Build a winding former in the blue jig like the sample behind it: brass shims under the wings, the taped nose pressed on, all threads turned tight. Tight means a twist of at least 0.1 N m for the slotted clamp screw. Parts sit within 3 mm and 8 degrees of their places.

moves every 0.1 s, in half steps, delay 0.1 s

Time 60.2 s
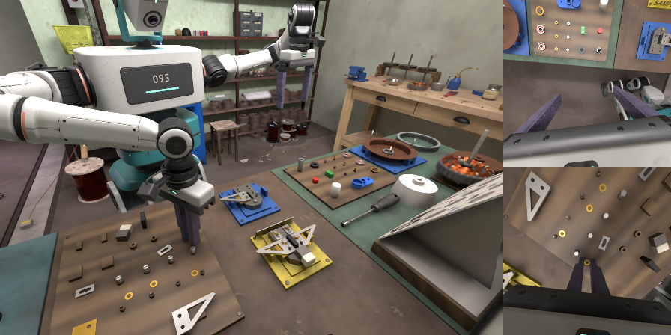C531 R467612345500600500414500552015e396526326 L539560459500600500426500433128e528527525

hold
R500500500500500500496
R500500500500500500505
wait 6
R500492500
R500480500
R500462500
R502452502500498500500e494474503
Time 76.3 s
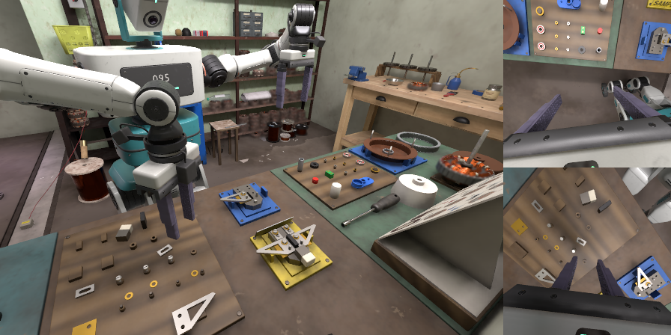C531 R463595338500600500543500590047e390512329 L539560459500600500426500433128e528527525

R448500431500590502500
R448502431500592502500e454496498
R450504431498592500500e456494500
R450504431498590500500e460500500
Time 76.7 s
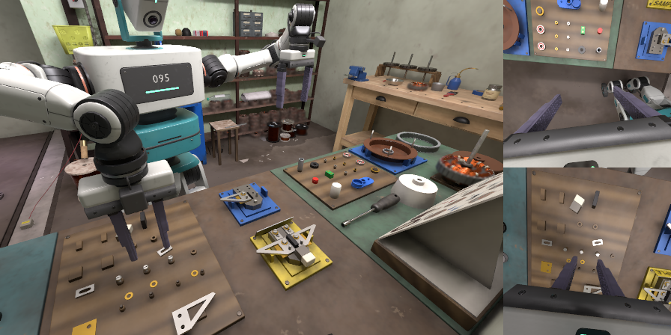C531 R451595323500600501591500541047e378512327 L539560459500600500426500433128e528527525

R448506431500590502500e458516496
R448508431500590502500e460524494
R448512431500590500500
R451512437500592500500e470524497
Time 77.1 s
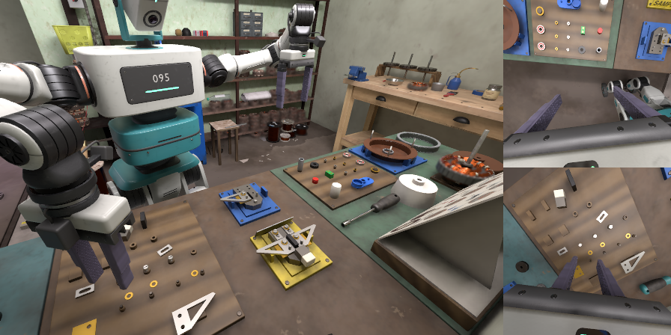C531 R440597307500600500596500474047e369514327 L539560459500600500426500433128e528527525

R459516446500592502500e476524498
R470518459500584502500
R482518476498566500500
R491518489498544500500
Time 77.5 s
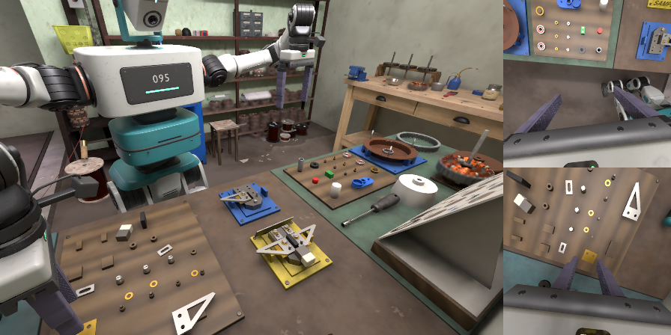C531 R431600296500600501559501419047e364519326 L539560459500600500426500433128e528527525

R498514496500520500500
R500508498
hold
hold
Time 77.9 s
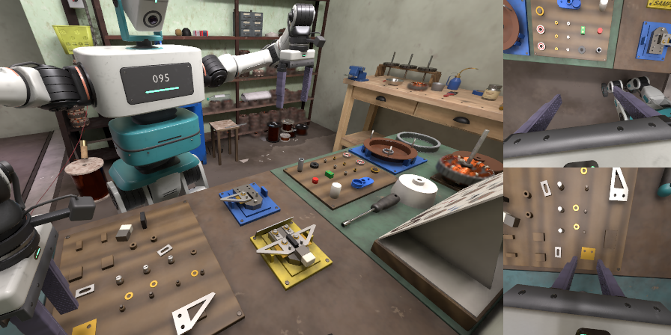C531 R430603294500600500541500409047e363520326 L539560459500600500426500433128e528527525

hold
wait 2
R502510500
R502522498
R502534498
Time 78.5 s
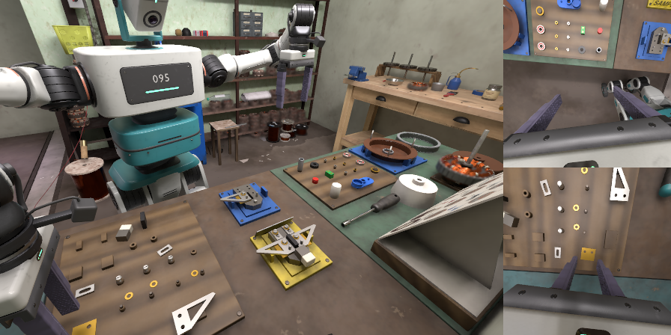C531 R430605294500600500541500409047e363520326 L539560459500600500426500433128e528527525

R500540500
R500532500
R500518500
hold
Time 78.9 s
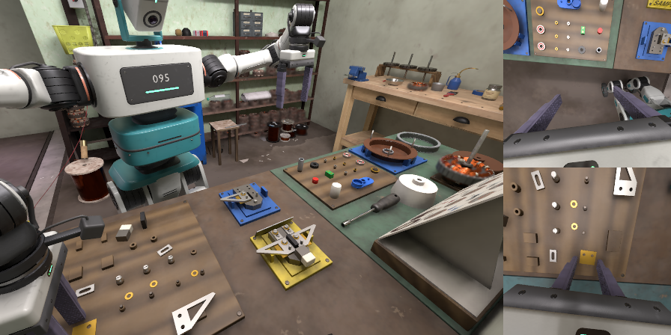C531 R430612294500600500541500409047e365523325 L539560459500600500426500433128e528527525

R500502500
hold
R500502500500500500460
R500502500500500500460
R500502500500500500460
R500502500500500500462
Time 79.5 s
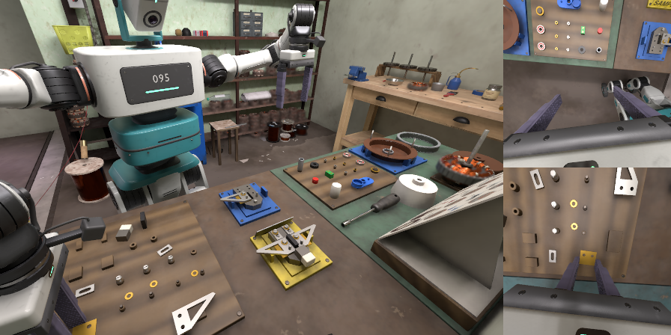C531 R430612294500600500541500409037e365523325 L539560459500600500426500433128e528527525

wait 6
R500492500
R500480500
R502462500
R502452502500496500500
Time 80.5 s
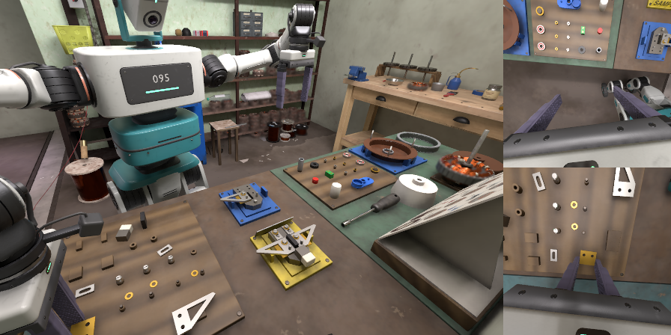C531 R430609294500600500541500409037e364523325 L539560459500600500426500433128e528527525

R513452513500480500500
R525458530500460500500e514476503
R545464554500440502500
R564472574500424500500
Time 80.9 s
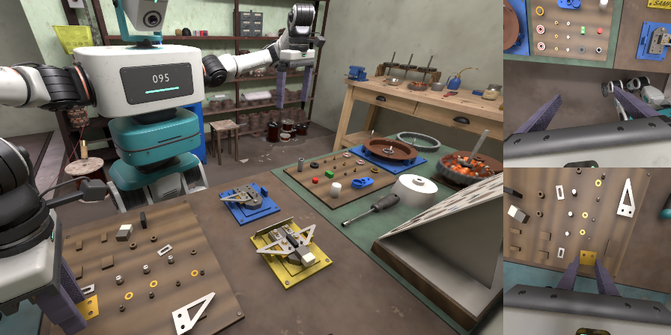C531 R434599299500600500560500420037e365519326 L539560459500600500426500433128e528527525

R573482585500418500500
R576488589502416500500
R580490591502416500500
R580492593500418498500
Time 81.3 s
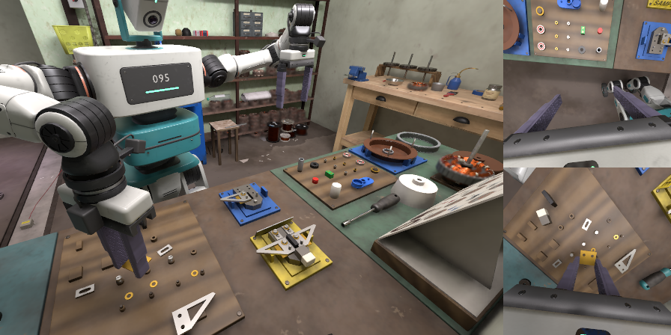C531 R450595317499600500596501471037e375515326 L539560459500600500426500433128e528527525

R578496593500418498500e575492511
R578498591500416498500e583490517
R580500591502416500500e584496522
R580500593502418500500e586508524
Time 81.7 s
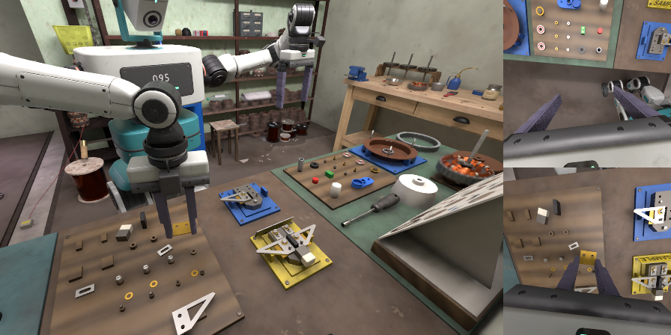C531 R468594338500600500594501533037e392514328 L539560459500600500426500433128e528527525

R578502591500418498500e586512530
R578502591500416498500
R580502593500416498500
R580504593500418498500
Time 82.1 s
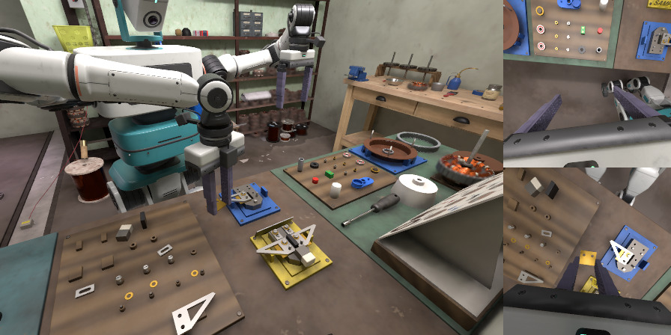C531 R485595358499600500556501583037e412516335 L539560459500600500426500433128e528527525

R578508591500418498500
R577512587502416498500
R567514576500416498500
R553516561500420498500
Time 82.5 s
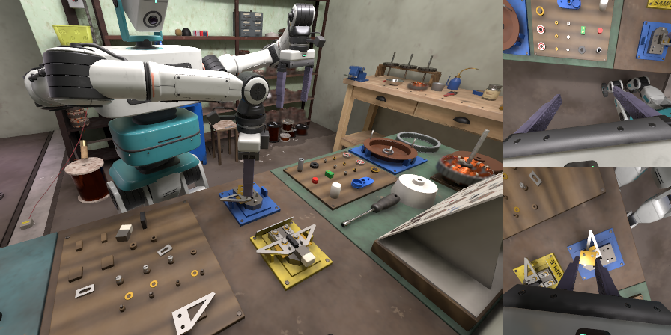C531 R502597378499600500496500600037e431521349 L539560459500600500426500433128e529527525

R534520541500434498500
R522520522500452498500
R509516509500474500500
R502510502
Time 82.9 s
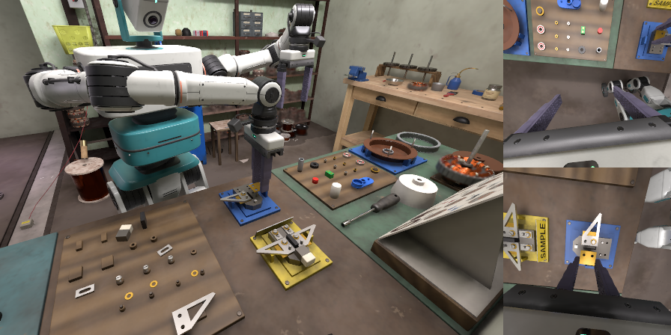C531 R509601386500600500453500588037e440526358 L539560459500600500426500433128e528527525

hold
hold
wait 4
R500502498500502498500
R500506498
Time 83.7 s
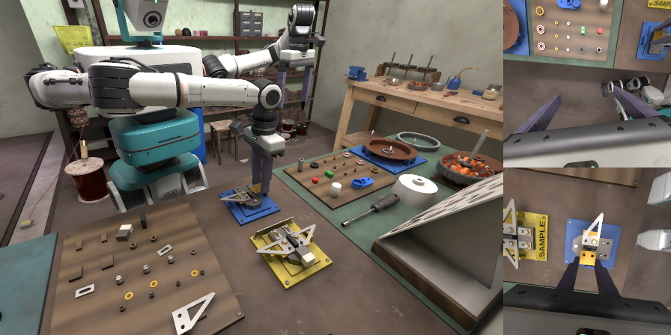C531 R509602386500600500452500588037e440527358 L539560459500600500426500433128e528527525

R500508498500502500500
R500508500
R500512500
R500516502
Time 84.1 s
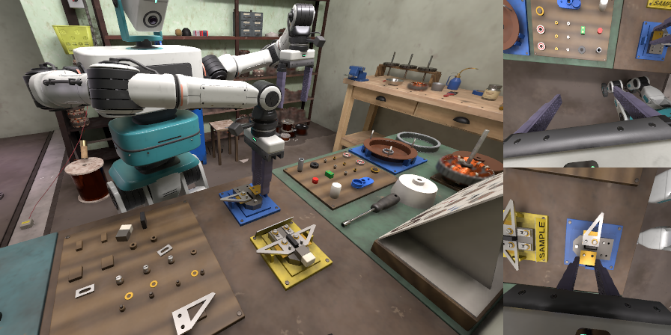C531 R509603386500600500454500589037e440527358 L539560459500600500426500433128e528527525

R500498500
R500496500
hold
hold
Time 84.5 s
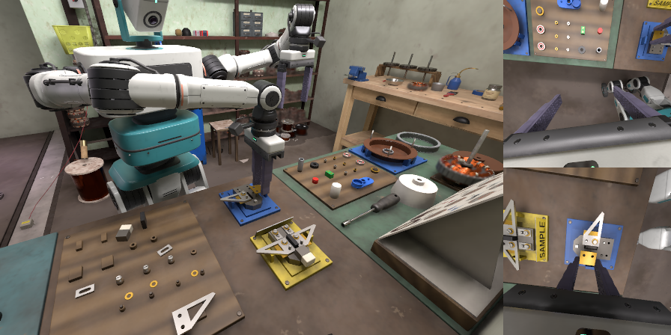C531 R509603386500600500453500588037e440527358 L539561459500600500426500433128e528527525

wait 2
R500498500
R500496500
R500496502
hold
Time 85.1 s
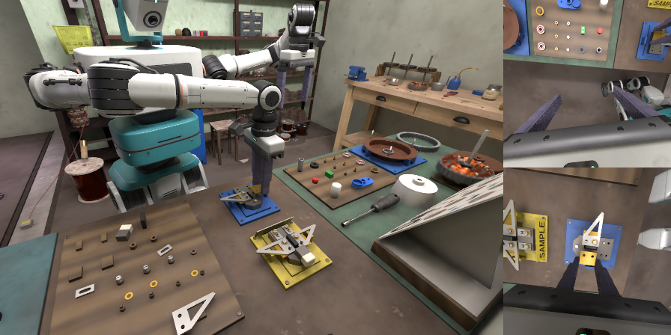C531 R509602386500600500453500588037e440527358 L539560459500600500426500433128e528527525

R500502502
R500506500
R500510500
R500512500
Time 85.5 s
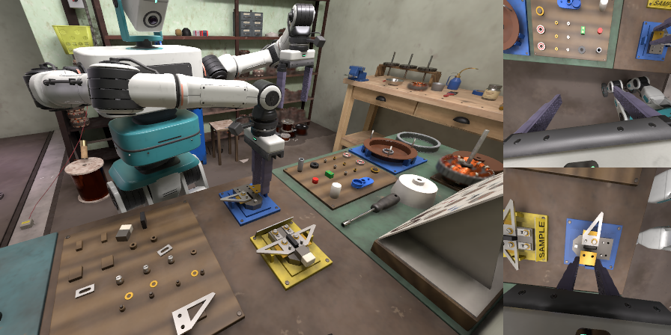C531 R509603386500600500453500588037e440527358 L539560459500600500426500433128e528527525

R500512500
R498512500
R498510500
R498510500
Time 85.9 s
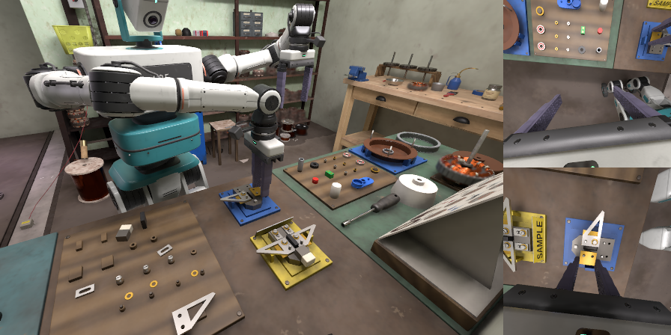C531 R509605386500600500453500588037e440528358 L539560459500600500426500433128e528527525

R498508500
hold
hold
R498500500500500502510
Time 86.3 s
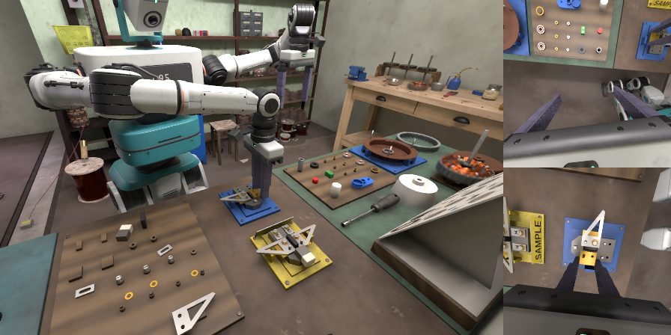C531 R509607386501600500453500588037e440529358 L539560459500600500426500433128e528527525

R498500500500500500505
R500500500500500500500
hold
hold
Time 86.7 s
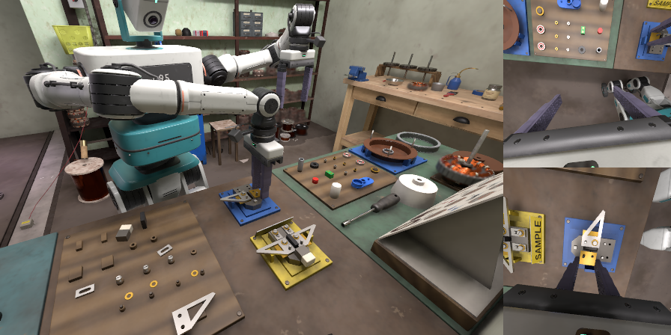C531 R509607386500600500453500588045e440529358 L539560459500600500426500433128e528527525

R500500502
R500498500
R500492500
R500484500
